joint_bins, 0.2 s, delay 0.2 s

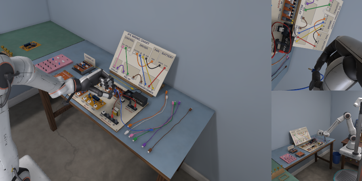R joints -34 13 127 -129 69 48, 641 96 1039, 49 -81 -32, 86 50 7, 0, tips 25 54 155, 27 77 157, 9 64 89, -15 61 79, -32 60 72. Torso joints 502. Base. Camera 89 -397 1719, 62 42 -66, 63 -77 11

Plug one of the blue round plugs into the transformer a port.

124 146 130 113 137 137 1 128 128 128 128 128 128 128 128 128 128 128 128 128 128 128 128 128 128 128
